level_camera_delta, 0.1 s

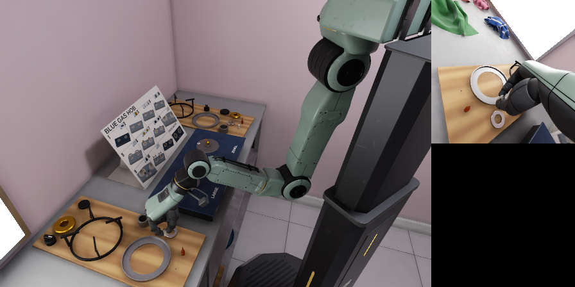R -156 774 550, 1 100 -2, -94 0 -34, 0, tips 20 43 148, 22 69 150, 8 54 75, -14 52 67. Base. Camera 865, 1 61 80, 100 -1 0

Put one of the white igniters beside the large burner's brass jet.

R494498526501518500500t501513496i502489496m500500500r500500500 B500500500
